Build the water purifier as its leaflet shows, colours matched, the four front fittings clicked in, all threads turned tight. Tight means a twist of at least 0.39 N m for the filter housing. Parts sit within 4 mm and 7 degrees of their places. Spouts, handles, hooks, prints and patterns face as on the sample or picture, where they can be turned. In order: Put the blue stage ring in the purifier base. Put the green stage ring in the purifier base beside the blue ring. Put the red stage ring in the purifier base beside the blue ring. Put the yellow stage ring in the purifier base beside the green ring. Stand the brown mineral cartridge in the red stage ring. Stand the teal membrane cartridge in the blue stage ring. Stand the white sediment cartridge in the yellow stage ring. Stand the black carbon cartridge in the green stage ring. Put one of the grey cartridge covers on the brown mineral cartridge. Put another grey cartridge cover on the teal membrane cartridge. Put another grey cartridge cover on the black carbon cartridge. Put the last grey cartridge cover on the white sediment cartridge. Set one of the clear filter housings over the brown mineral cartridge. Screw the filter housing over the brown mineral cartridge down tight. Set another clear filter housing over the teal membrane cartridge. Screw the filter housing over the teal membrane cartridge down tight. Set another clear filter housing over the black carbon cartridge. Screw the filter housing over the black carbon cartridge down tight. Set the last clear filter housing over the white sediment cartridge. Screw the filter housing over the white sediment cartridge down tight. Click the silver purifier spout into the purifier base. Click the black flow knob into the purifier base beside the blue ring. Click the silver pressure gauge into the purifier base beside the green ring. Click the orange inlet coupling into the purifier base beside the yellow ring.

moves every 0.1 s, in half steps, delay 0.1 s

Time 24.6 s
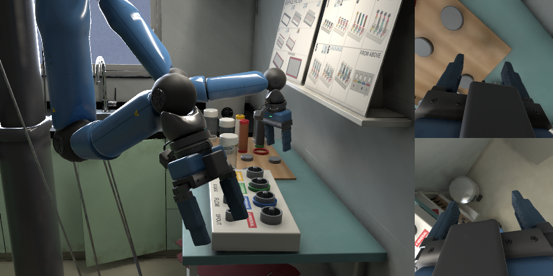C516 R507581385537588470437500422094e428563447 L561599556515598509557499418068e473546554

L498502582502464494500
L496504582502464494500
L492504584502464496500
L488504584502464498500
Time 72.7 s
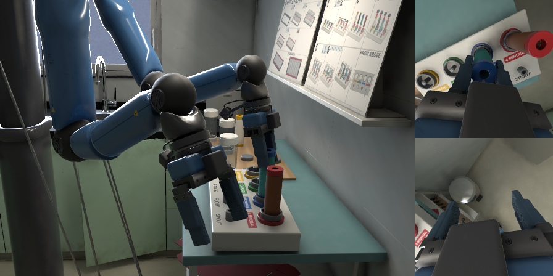C516 R507581385537588470437500422094e428563447 L538584470522596485444499417039e463546524

L500518502
L498518502
L498518502
L498520502
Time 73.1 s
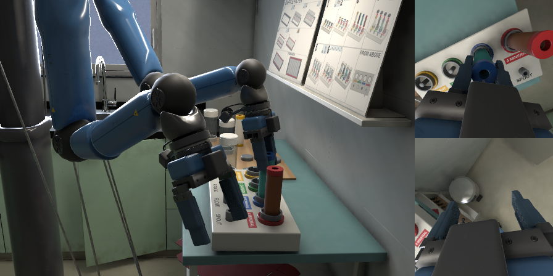C516 R507581385537588470437500422094e428563447 L538586470522596484444499417039e462546525

L496520504
L494520504
L494526506
L492530506
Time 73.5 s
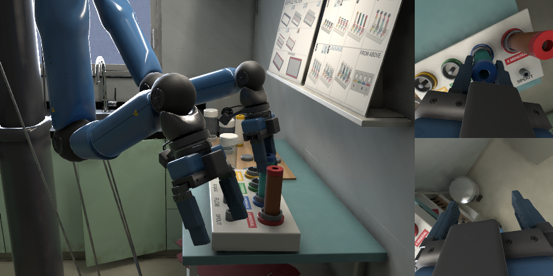C516 R507581385537588470437500422094e428563447 L538587470523596484444500417038e462547525

L492536506
L490540508
L500500502502500502500
L500500502502500504500
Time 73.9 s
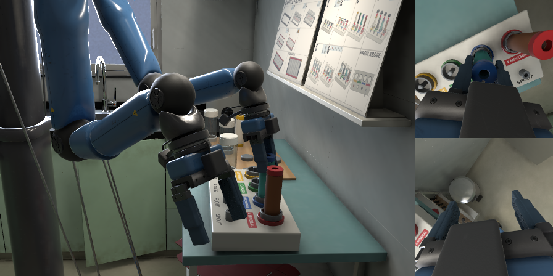C516 R506581385537588470437500422094e428563447 L538587470524596483444500417038e461547525

hold
hold
hold
hold
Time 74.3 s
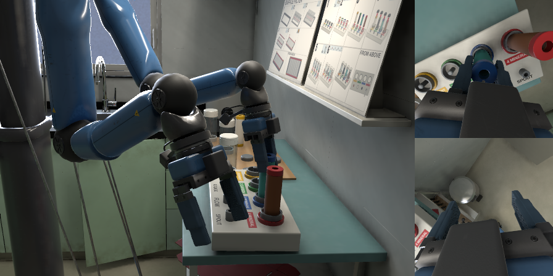C516 R507581385537588470437500422094e428563447 L538587470523596484444499417038e462547525

L498500502502500502510
L498500500502500502507
L498500500502500502500
hold
